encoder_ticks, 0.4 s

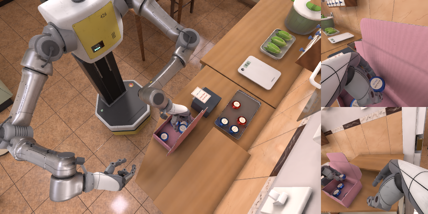R joints 28 65 -12 100 102 -60 28, 647 -337 169, -13 73 -67, 98 18 0, 16, tips 15 28 134, 17 73 135, 7 47 80, -11 43 71. L joints 75 20 -78 95 37 -104 160, 704 -46 99, 42 -27 -87, -45 -89 6, 26, tips 14 -21 134, 17 -79 135, 7 -49 68, -11 -47 60. Torso joints 738. Base. Camera 806 -311 896, -29 31 -90, 74 67 -1
2371,2786,1916,3191,3209,1370,2362,16,15,28,134,17,73,135,7,47,80,-11,43,71,2901,2275,1166,3127,2464,862,3864,26,14,-21,134,17,-79,135,7,-49,68,-11,-47,60,738,0,0,2048

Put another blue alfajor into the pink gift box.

2371,2786,1916,3190,3209,1370,2362,17,15,27,135,17,73,136,6,47,80,-11,43,71,2898,2273,1163,3123,2460,866,3865,11,15,-32,132,18,-68,133,7,-49,68,-11,-47,60,738,0,0,2048
